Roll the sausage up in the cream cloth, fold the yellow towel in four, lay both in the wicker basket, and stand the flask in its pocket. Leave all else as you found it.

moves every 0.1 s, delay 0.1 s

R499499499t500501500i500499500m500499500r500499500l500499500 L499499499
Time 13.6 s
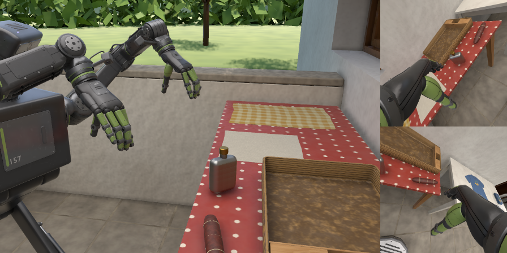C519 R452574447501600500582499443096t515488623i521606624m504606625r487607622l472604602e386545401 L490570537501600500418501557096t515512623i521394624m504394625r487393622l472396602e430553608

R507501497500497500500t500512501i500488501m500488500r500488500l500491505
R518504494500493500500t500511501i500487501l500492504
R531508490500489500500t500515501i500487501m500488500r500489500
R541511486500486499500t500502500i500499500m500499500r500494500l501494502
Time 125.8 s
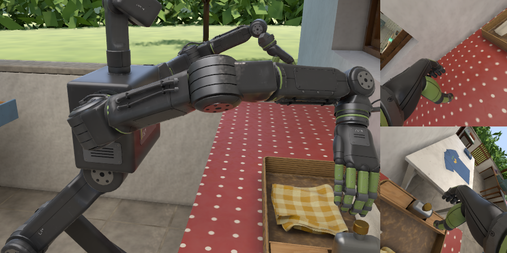C519 R576586400493600502489501401066t515506624i521587625m504588626r487588622l472590609e510533405 L591571594500600500402500518063t515492624i521414625m504414625r488415622l473412609e500553617

R466487505e479482484
R475490504
R487495502
hold
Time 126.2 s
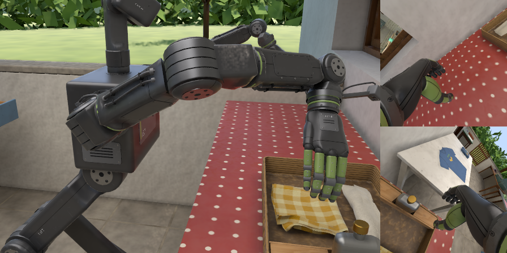C519 R564580402494600502489501401066t515506624i521587625m504588626r487588622l472590609e500525397 L590571594500600500402500518063t515492624i521414625m504414625r488415622l473412609e500553617

R499500499
hold
hold
hold
hold
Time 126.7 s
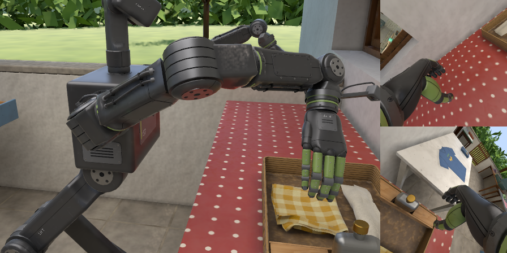C519 R563581403493600502488501401066t515506624i521587625m504588626r487588622l472590609e500525397 L591571594500600500402500518063t515492624i521414625m504414625r488415622l473412609e500553617

hold
R499499499
hold
hold
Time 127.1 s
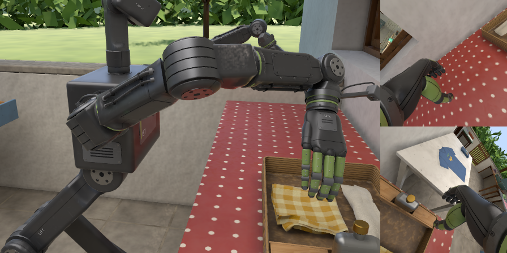C519 R563581403493600502488501401066t515506624i521587625m504588626r487588622l472590609e500525397 L591571594500600500402500518063t515492624i521414625m504414625r488415622l473412609e500553617

hold
hold
hold
hold
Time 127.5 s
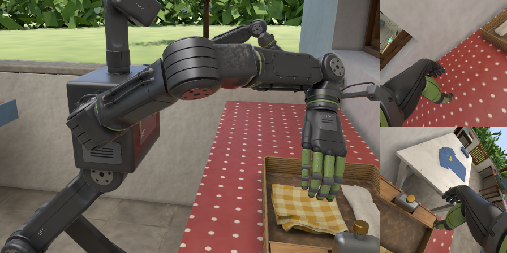C519 R563581403493600502488501401066t515506624i521587625m504588626r487588622l472590609e500525397 L590571594500600500402500518063t515492624i521414625m504414625r488415622l473412609e500553617

done
